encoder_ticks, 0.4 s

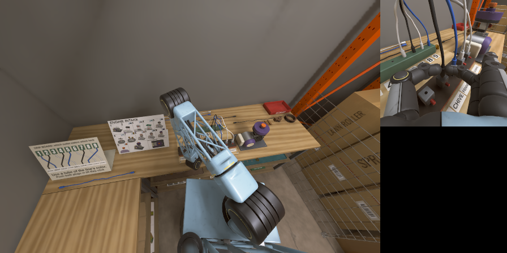R joints -38 73 -1 130 72 -83 114, 549 32 102, 76 -62 -22, -63 -77 -1, 5, tips 0 -17 157, 30 101 174, 0 12 160, -30 102 174. Torso joints 661. Base. Head 3 53. Camera 14 208 1004, 60 3 -80, 5 -100 0
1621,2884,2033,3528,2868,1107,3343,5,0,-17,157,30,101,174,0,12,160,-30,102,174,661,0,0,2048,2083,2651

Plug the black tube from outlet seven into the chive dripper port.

1620,2891,2035,3523,2869,1107,3344,0,0,-3,148,30,108,170,0,-11,144,-30,108,170,661,0,0,2048,2083,2651
